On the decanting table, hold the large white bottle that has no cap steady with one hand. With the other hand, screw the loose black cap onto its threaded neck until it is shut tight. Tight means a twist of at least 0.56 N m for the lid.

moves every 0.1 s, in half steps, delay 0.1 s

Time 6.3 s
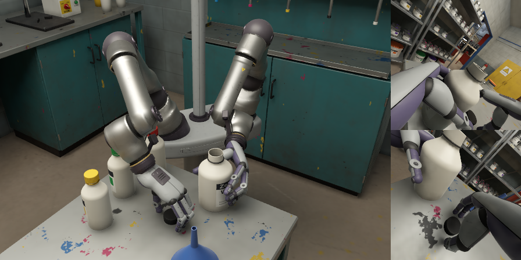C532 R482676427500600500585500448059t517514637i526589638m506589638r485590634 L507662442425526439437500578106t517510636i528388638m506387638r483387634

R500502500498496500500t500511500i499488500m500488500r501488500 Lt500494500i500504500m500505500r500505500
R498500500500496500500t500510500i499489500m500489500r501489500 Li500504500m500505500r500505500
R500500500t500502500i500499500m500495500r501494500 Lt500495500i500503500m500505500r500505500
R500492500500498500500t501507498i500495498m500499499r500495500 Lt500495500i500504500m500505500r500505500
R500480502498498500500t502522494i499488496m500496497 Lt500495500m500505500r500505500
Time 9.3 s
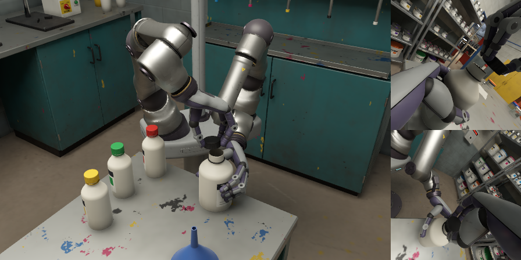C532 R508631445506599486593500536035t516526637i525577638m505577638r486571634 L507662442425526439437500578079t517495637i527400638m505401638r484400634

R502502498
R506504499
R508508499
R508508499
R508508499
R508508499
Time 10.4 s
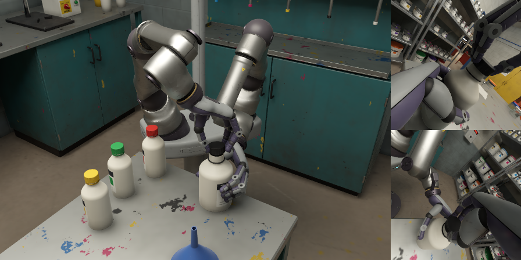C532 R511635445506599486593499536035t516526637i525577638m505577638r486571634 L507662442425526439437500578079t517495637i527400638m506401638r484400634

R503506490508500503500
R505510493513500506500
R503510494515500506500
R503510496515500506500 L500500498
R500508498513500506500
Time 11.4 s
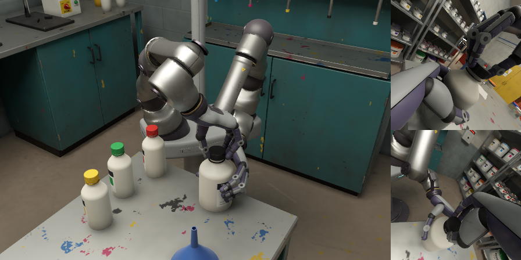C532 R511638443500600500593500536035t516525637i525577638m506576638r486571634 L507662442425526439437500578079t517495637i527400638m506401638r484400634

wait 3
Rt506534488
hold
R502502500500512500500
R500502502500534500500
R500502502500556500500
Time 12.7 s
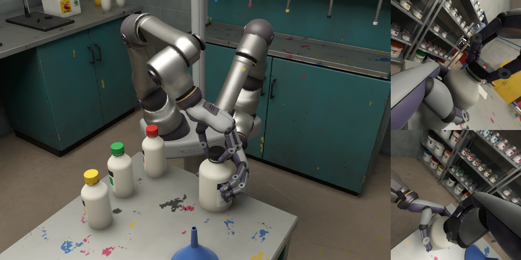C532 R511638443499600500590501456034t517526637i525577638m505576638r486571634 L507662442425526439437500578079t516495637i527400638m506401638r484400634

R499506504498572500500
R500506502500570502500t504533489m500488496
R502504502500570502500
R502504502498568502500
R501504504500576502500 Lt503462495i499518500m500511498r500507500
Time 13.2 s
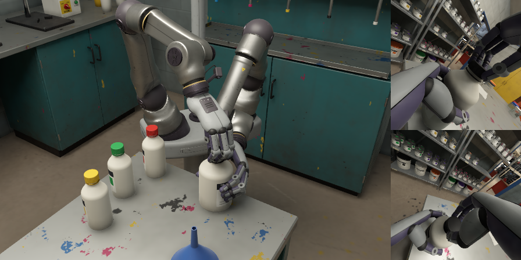C532 R511638444501600500542500409034t517526637i525577638m505576638r486571634 L507662442425526439437500578079t516495637i527400638m506401638r484400634

R502504502500588502500
R502504502500594502500
R502504502500598502500
R502502500500602502500
R502502500502602502500
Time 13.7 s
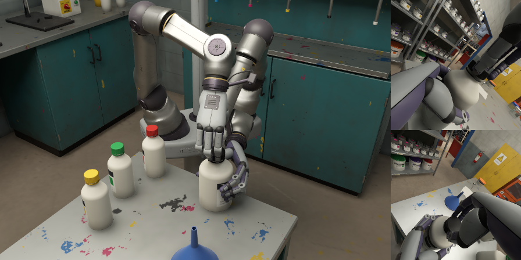C532 R511638444501600499459500409035t517526637i525577638m506576638r486571634 L507662442425526439437500578078t517496637i527401638m505401638r484400633

R502502502502590502500
R504502503502576502500
R502502502502550502500
R502502502502522502500
R500502502500506500500
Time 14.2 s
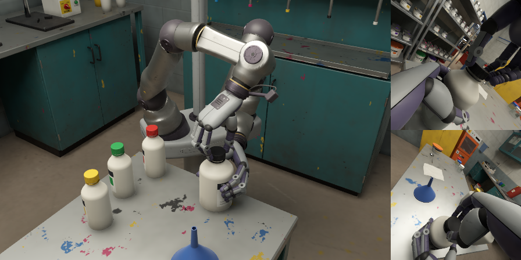C532 R511638444500600500411500455035t518526637i525577638m505576638r486571634 L507662442425526439437500578079t517496637i527401638m505401638r484400633

hold
hold
R502502502502498500500t501517496i499488497m500494498
R502502502502494500500t499500500i500499500m500501500
R502502500500492500500t500499500i500501500r500501500
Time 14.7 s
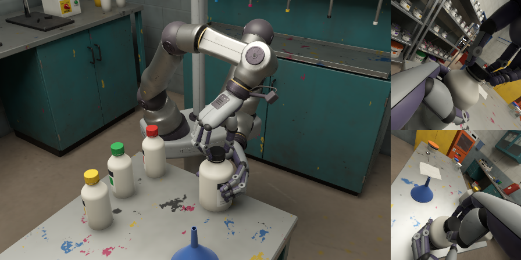C532 R511638444500600500411500454035t518525637i525578638m506577638r486571634 L507662442425526439437501578078t517496637i527401638m506401638r484400633

R500502500500490500500t500499500i500501500m500501500r500502500
R500502500500476498500t500498500i500501500m500502500r500503500
R500502500500456498500t499498500i500502500m500503500r500504500
R498500500500434500500t499492500i501507500m500508500r499511500
R498500500500416500500t499494500i501507499r499511500
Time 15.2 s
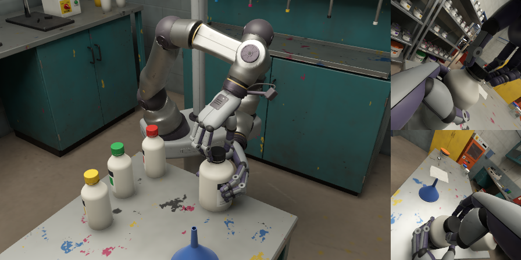C532 R512639444499600500432499427045t518521637i525583639m505582638r486576634 L507662442425526439437500578078t517495637i527400638m506401638r484400633

R498500500502404498500t499497500i500504499m500503500r499509500
R498500500502398498500i500499500
R498500500500400498500
R498500500501402496500
R500500500501414496500i500499500
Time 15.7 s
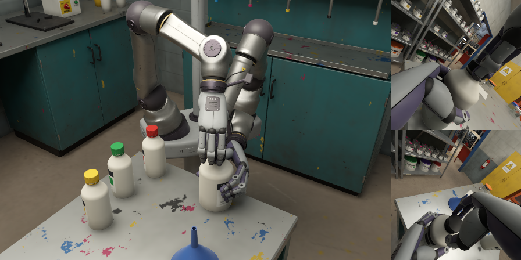C532 R511639444499600501509501400051t517518637i526585638m505585638r485585634 L507662442425526439437500578078t517495637i527400638m506401638r484400633

R498498498501426496500
R498498498500430498500
R500500498500432498500
R502500498500432498500
R500498498500432498500
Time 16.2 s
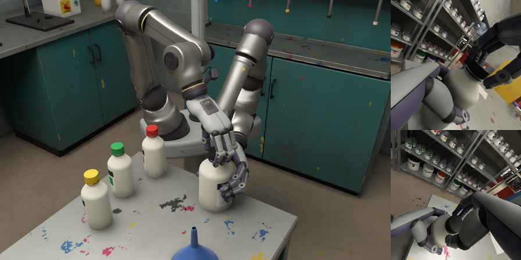C532 R511639444499600500571500430050t517518637i525584638m505585638r485585634 L507662442425526439437500578078t517495637i527400638m505401638r484400633

R502498500502424498500 Li500518500r500507501
R502500498502412498500 Li500518500r500507501
R502500498502408498500 Li500518500r499507501
R500500500502416498500 Li500518500r499506500
R500502500502430500500 Lt501463495i500518500r499505500
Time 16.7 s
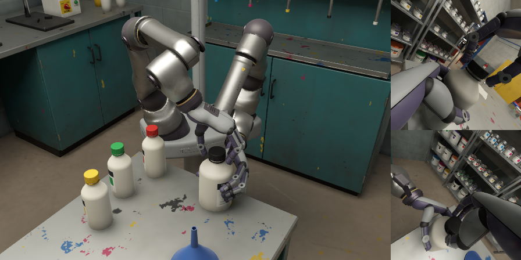C532 R512639443500600499600500499050t517518637i525584638m505585638r485585634 L507662442425526439437500578078t518495637i527400638m505401638r484400634

R500502500502450500500 Li500518500r499505500
R498502500502470500500 Li500518500r499506500
Li500518500m500512499r499506500
R500502500502496502500 Li500518500r499506500
Li500518500r499506500
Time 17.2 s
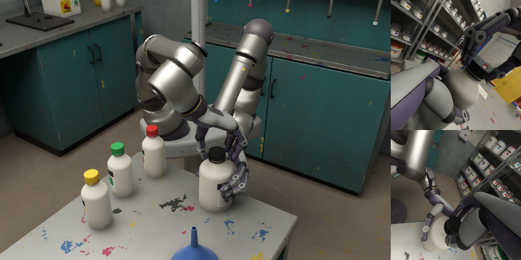C532 R511639443500600499595500532050t517518637i525584638m506585638r485585634 L507662442425526439437500578078t517495637i527400638m505401638r484400634

Li500518501r499506500
Rt500504500i500496500m500496500r500496500 Li500518501r499506500
R500502500500498500500t500505500i500495500m500495500r500494500 Li500518501r499506500
R500502500500496500500t500505500i499495500m500495500 Li500519500r499507500
R500502500500494500500t500505500i499495500m500495500r501494500 Li500519500r499507500
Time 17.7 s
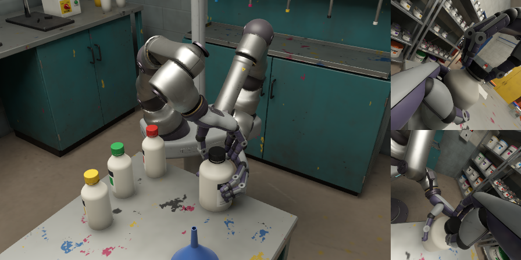C532 R512639443500600500594500534043t517521637i525581638m506581638r486581634 L507662442425526439437500578079t517495637i527399638m506400638r484400634

R500502500500498500500t499499500i499494500m500495500r501494500 Li500519500r499507500
R500502500500510500500i499494500m500495500r501494500 Lt500463496i500519500r499507500
R500500500500524500500t500503500i500498500m500499500r500495500 Li500518500r499507500
R500500500500540500500t501519496i500493498m500498499 Li500518500r499507500
R500502500500556500500t503529493i499489497m500495498 Li500518500r499507500
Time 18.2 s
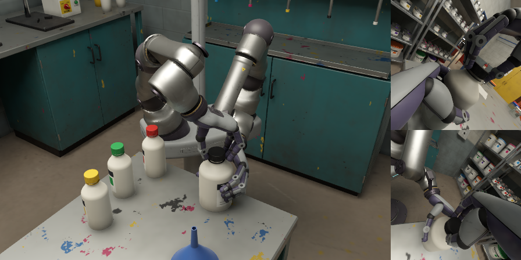C532 R512640443500600500597500523039t516521637i525576638m506576638r486573634 L507662442425526439437500578079t517495637i527400638m506401638r484400634

R498502500500572500500t503528492i499486496m500493497 Li500518500r499507500
R498500500500580500500t504529492i499483495m500491497 Li500518500r499507500
R498500502498582502500t504532490i498481494m500490496 Li500518500r499507500
R498502502498582502500t504533489i498480493m500489496 Li500518500r499507500
R498502500498576502500 Li500518500r499507500
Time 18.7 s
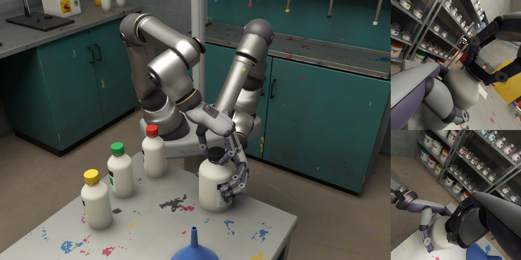C532 R511640443500600501589501454035t516525637i525576638m505577638r486572634 L507662442425526440437500578079t517495637i527400638m506401638r484400634

R500502500498568502500 Li500517501r499507500
R500500500498556502500i498479494 Li500517501r499507500
R500500500498546502500 Lt502462495i500518500r499507501
R500502500500540502500 Li500518500r499507501
R500502500500536500500 Li500518500r499506500
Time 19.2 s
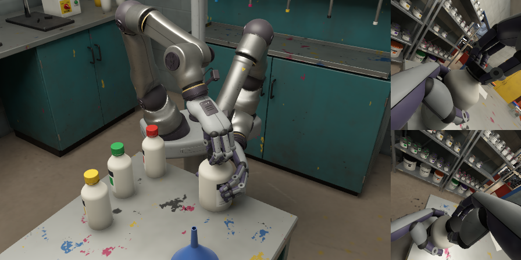C532 R511640444500600500553500415035t513526636i525576638m506578638r486572634 L507662442425526440438500578079t516495637i527400638m506401638r484400634

R498500500500536500500t510532490m500487496 Li500518500r499506500
R496502499500536502500 Li500518500r499506500
R498502500500534502500t513532489m500486495 Li500517500r499506500
R496502499500536502500 Li500517500r499506500
R496502499502536502500t515533489 Li500517500r499506500
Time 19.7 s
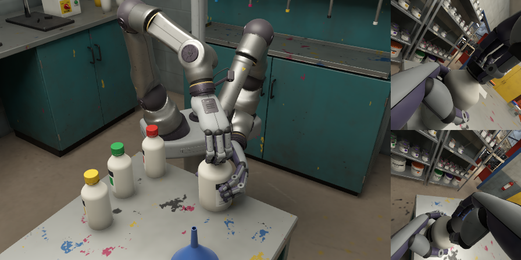C532 R511640444501600499521499402035t509526636i525575638m506579638r486572634 L506662442424526440438501579079t516496637i527401638m506401638r484400634

R498502500502534500500 Li500517500r499506500
R496502499502524500500t518533489i498481494m500485495 Lt504462496i500517500r499507500
Li500517500r499507500
Li500517500r499507501
Rt520533488 Li500517500r499507501
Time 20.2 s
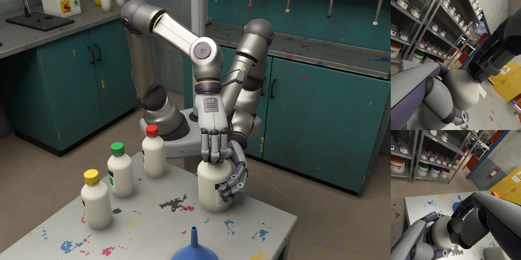C532 R511639444501600499507499400034t509526636i525574638m506579638r486572634 L506662442424526441439501579079t515496637i527401638m506401638r484400634

R500500500500500500500 L500500500500500500500i500517500r499507500
Li500517500r499506500
Li500517500r499506500
Li500517500r499506500
Rt514529491i498484495m499487495 Lt504467497i500515500m500510499r499505500
R498502500502498502500t507512498i499493499m500494499 L504500501500494502500t501486500i500506500m500504499r500502500
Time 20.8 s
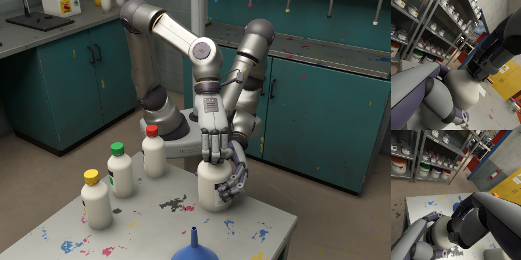C532 R512639444501600499509499400034t512526636i525575638m506579638r486572634 L506662442423527442440501580079t516496637i527400638m506401638r484400634

R498502500502488502500t500499500i500501500m500501500 L506502501500492502500t500501500i500499500m500499500r500499500
R496502499502486500500t500499500i500501500r500501500 L506502499500492502500t500501500i500499500r500499500
R496502499502488500500t500499500i500502500m500502500r500503500 Lt500501500i500498500m500498500r500498500
R498502500500492500500t500499500i500502500m500502500r500504500 L502500500t500500501i500498500m500497500r500497500
Rt500496500i500504500m500505500r499506500 Lt500502500i500495500m500495500r500495500
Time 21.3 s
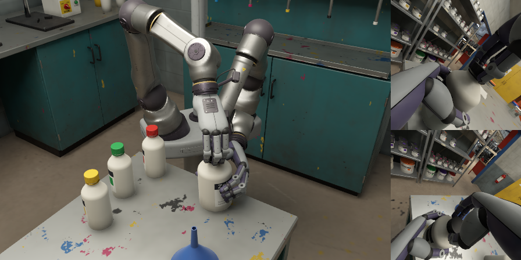C532 R511640444500600500520500402040t512524636i525578638m506582638r486574634 L507662442425526439437500578086t516500636i527398638m506399638r484398634

R500492502498498500500t502489500i501510500m500509500r499512500 Lt500509500i501490500m500491500r499491500
R500480502496496499500t503486500i502516499m500513499r499513500 Lt501513498i501492500m500487500r499492500
R496468503490494497500t503484500i502517499m500516499r499515500 L505498505r499492500
R493458505487492494500t502486500i501514500m500514499r499516500 L515496512t501504499i500495499r499494500
R484450512485490494500m500507500r499513500 L525490522t500501500
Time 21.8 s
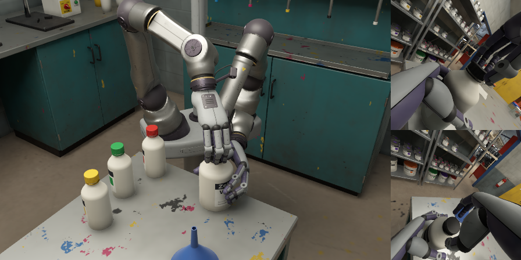C532 R510635444502600494524494403073t515508636i527596637m506598638r485591634 L508662442425526439437500578106t517513635i528389638m506385638r483387634

R476446517481488493500 L535488529
R464450526479486493500 L544482536
R454456530479486493500 L551478543
R451468532481488493500 L555472546
R454480530483490494500 L557468546
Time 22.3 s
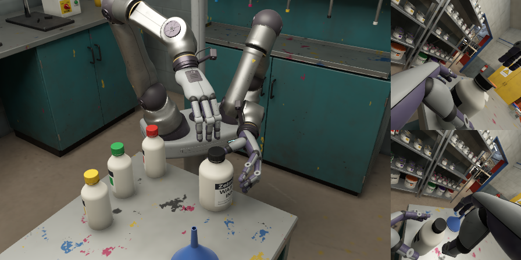C532 R500620450510596475535473410085t516501636i527602638m505602638r484601634 L521656453425526439437500578106t516513635i528385637m505384638r482384634

R462490525488492496500 L551470541
R471494520492494497500 L542474534
R484496512 L533478527
R496500503 L522482519
L513490510
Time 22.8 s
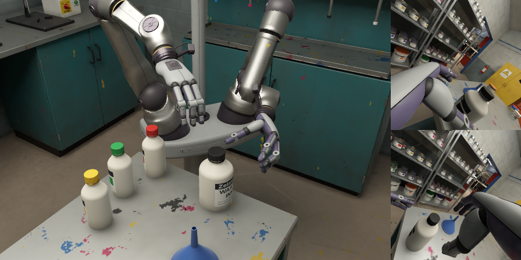C532 R494618455514594469538466414085t516501636i527602638m505602638r484601634 L531650461425526439437500578106t516513635i528385637m505384638r482384634

hold
hold
hold
hold
hold
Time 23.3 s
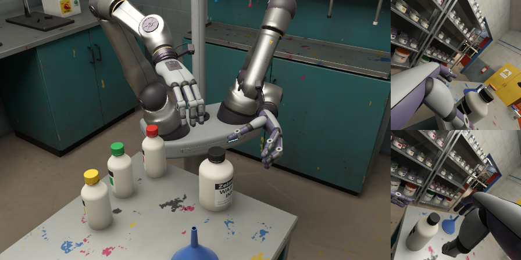C532 R494619454514594469538466414085t516501636i527602638m505602638r484601634 L532649462425526439437500578106t516513635i528385637m505384638r482384634

hold
hold
hold
hold
hold
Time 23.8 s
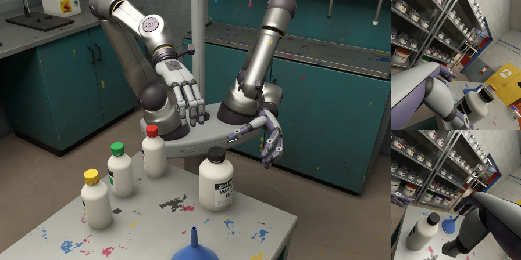C532 R494619454514594469538466414085t516501636i527602638m505602638r484601634 L532649462425526439437500578106t516513635i528385637m506384638r482384634

done
